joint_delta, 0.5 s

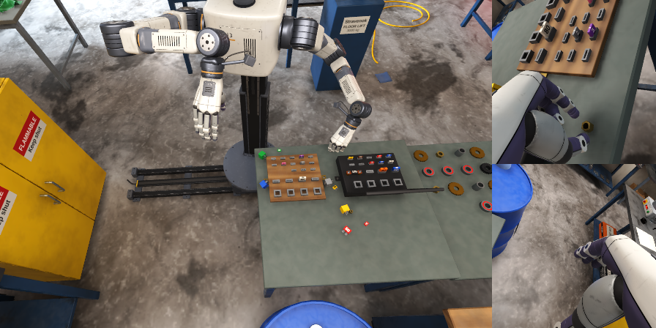R joints 113 18 -84 100 -103 94 -98, 521 19 1380, 0 0 -100, 100 0 0, 96, tips 15 -12 123, 21 106 124, 4 106 125, -13 107 122, -28 104 102. L joints -47 23 41 109 78 -63 -68, 213 457 912, 0 0 -100, -86 51 0, 12, tips 15 -28 124, 15 -66 126, 7 -43 74, -10 -41 66, -21 -39 59. Torso joints 892. Base. Camera 1008 240 2019, -48 -14 -86, -22 98 -4

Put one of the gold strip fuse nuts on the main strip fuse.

R500499500499500500500500 L510499482473503507467498t500498500i500503500m500500500r500499499l500500500 B500500500
